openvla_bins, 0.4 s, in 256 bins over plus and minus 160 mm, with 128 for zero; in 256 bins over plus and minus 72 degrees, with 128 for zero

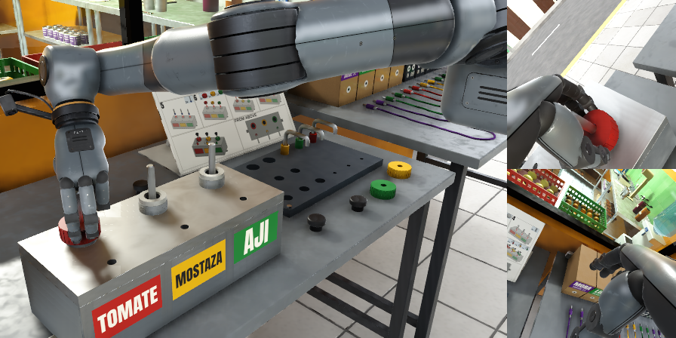R 345 -503 1258, -2 91 42, -49 -38 79, 96, tips 17 -13 122, 29 106 123, 6 107 125, -18 107 121. L -252 75 738, -3 91 41, -40 -39 83, 47, tips 17 -15 124, 26 -79 125, 6 -77 124, -13 -41 62. Base. Camera 543, 3 -90 -43

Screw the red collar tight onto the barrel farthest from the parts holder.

128 128 128 128 128 128 255 128 128 128 128 128 128 128 128 128 128 128 128 127 128 128 126 198 161 85 128 128 128 128 128 128 128 128 128 128 128 125 128 128 128
